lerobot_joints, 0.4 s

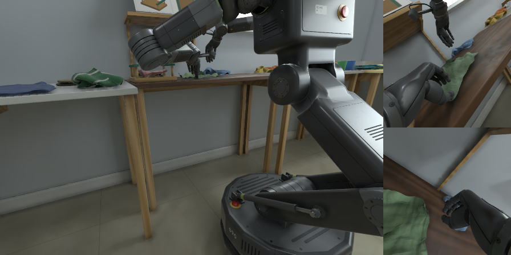R joints 104 13 -97 74 -129 70 -103, 682 -16 886, 18 -1 -98, 98 -9 18, 5, tips 15 37 124, 21 56 125, 4 56 125, -13 57 122, -28 59 109. L joints 38 59 -47 124 17 -33 46, 514 156 805, 47 -28 -84, -73 42 -54, 25, tips 15 -27 124, 21 -67 125, 4 -67 125, -13 -67 122, -28 -69 109. Torso joints 184. Base. Camera -452 625 848, 87 -38 -32, -41 -91 -3
{"right_j1.pos": 104.3, "right_j2.pos": 12.6, "right_j3.pos": -97.0, "right_j4.pos": 74.2, "right_j5.pos": -129.3, "right_j6.pos": 69.7, "right_j7.pos": -103.1, "right_grip.pos": 5, "right_thumb_x.pos": 15.0, "right_thumb_y.pos": 36.8, "right_thumb_z.pos": 124.0, "right_index_x.pos": 20.7, "right_index_y.pos": 56.5, "right_index_z.pos": 125.0, "right_middle_x.pos": 4.1, "right_middle_y.pos": 56.4, "right_middle_z.pos": 125.2, "right_ring_x.pos": -12.7, "right_ring_y.pos": 56.9, "right_ring_z.pos": 121.7, "right_little_x.pos": -27.8, "right_little_y.pos": 59.3, "right_little_z.pos": 109.2, "left_j1.pos": 37.9, "left_j2.pos": 58.6, "left_j3.pos": -47.1, "left_j4.pos": 124.0, "left_j5.pos": 17.5, "left_j6.pos": -32.8, "left_j7.pos": 45.7, "left_grip.pos": 26, "left_thumb_x.pos": 15.2, "left_thumb_y.pos": -26.9, "left_thumb_z.pos": 123.8, "left_index_x.pos": 20.9, "left_index_y.pos": -66.6, "left_index_z.pos": 125.2, "left_middle_x.pos": 4.2, "left_middle_y.pos": -67.3, "left_middle_z.pos": 125.0, "left_ring_x.pos": -12.8, "left_ring_y.pos": -67.4, "left_ring_z.pos": 121.9, "left_little_x.pos": -27.5, "left_little_y.pos": -69.4, "left_little_z.pos": 109.0, "t1.pos": 184.1, "forward.pos": 0.0, "left.pos": 0.0, "turn_left.pos": 0.0}

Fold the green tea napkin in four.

{"right_j1.pos": 102.1, "right_j2.pos": 2.6, "right_j3.pos": -98.9, "right_j4.pos": 68.0, "right_j5.pos": -134.0, "right_j6.pos": 70.5, "right_j7.pos": -97.0, "right_grip.pos": 0, "right_thumb_x.pos": 15.0, "right_thumb_y.pos": 38.8, "right_thumb_z.pos": 123.8, "right_index_x.pos": 20.7, "right_index_y.pos": 55.2, "right_index_z.pos": 125.1, "right_middle_x.pos": 4.1, "right_middle_y.pos": 56.0, "right_middle_z.pos": 124.3, "right_ring_x.pos": -12.7, "right_ring_y.pos": 56.7, "right_ring_z.pos": 121.7, "right_little_x.pos": -27.8, "right_little_y.pos": 59.2, "right_little_z.pos": 109.2, "left_j1.pos": 37.7, "left_j2.pos": 58.5, "left_j3.pos": -47.2, "left_j4.pos": 123.8, "left_j5.pos": 17.3, "left_j6.pos": -32.7, "left_j7.pos": 45.7, "left_grip.pos": 32, "left_thumb_x.pos": 15.0, "left_thumb_y.pos": -21.7, "left_thumb_z.pos": 124.3, "left_index_x.pos": 20.8, "left_index_y.pos": -66.9, "left_index_z.pos": 125.1, "left_middle_x.pos": 4.3, "left_middle_y.pos": -67.4, "left_middle_z.pos": 124.9, "left_ring_x.pos": -12.7, "left_ring_y.pos": -67.2, "left_ring_z.pos": 121.5, "left_little_x.pos": -27.4, "left_little_y.pos": -69.7, "left_little_z.pos": 109.0, "t1.pos": 184.0, "forward.pos": 0.1, "left.pos": 0.1, "turn_left.pos": 0.0}
